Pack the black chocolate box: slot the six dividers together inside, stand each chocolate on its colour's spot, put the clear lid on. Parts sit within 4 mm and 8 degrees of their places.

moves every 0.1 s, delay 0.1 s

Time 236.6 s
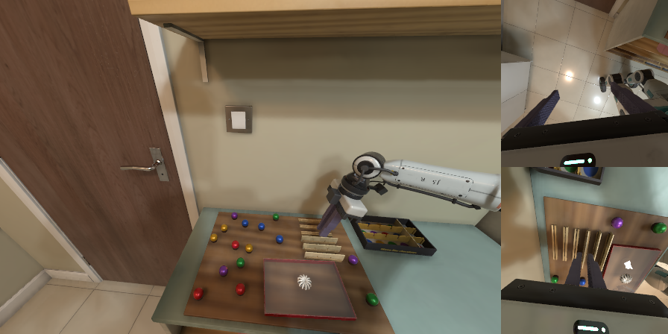C530 R559618344476597502491500400014e623543286 L388586240500600500594500535128e373545172 E479530

R501503500
hold
hold
R500507499
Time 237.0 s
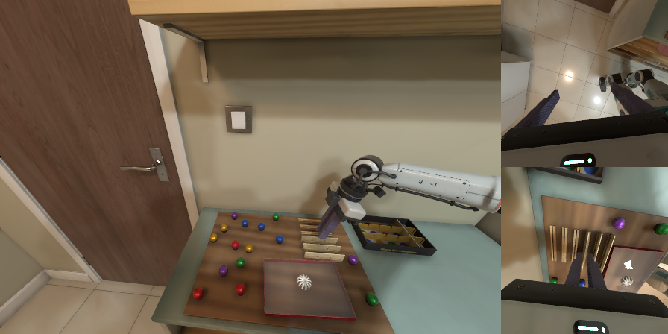C530 R559619345476597502491500400014e623543286 L388586240500600500594500535128e373545172 E479530

R499513499500501500500
R499516500
R500514500
R500508500
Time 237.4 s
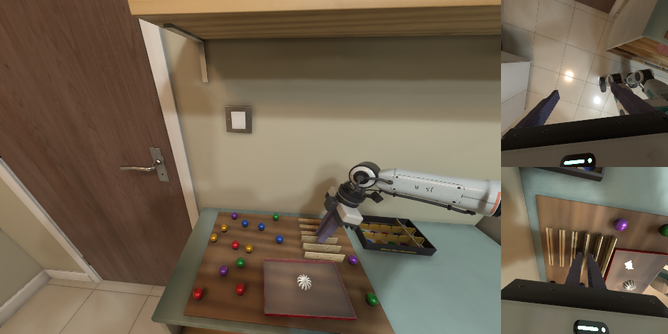C530 R559625344476597502490500401014e623544286 L388586240500600500594500535128e373545172 E479530

R500503500
hold
hold
R500500500500500501495
hold
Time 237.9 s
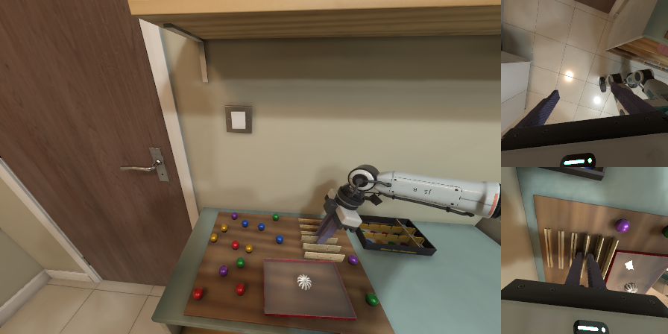C530 R559626344476597503490500401014e623544286 L388586240500600500594500535128e373545172 E479530

R500500500500500500500
R500499500500500499497
hold
R500500500500500500497
